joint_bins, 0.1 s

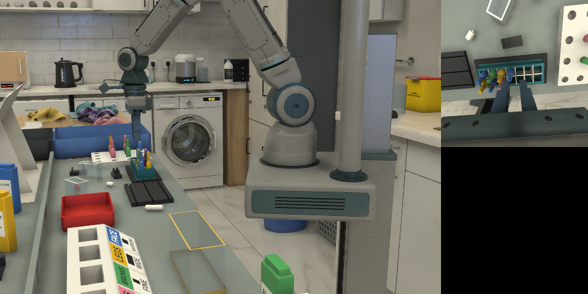R joints -13 24 -25 113 14 46 -44, 508 -61 121, 1 0 -100, 40 -91 1, 17. Torso joints 538. Base. Camera 110 1258 381, 11 -97 -21, -99 -11 -1

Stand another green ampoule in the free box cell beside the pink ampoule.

137 133 129 118 129 132 121 52 128 128 128 128
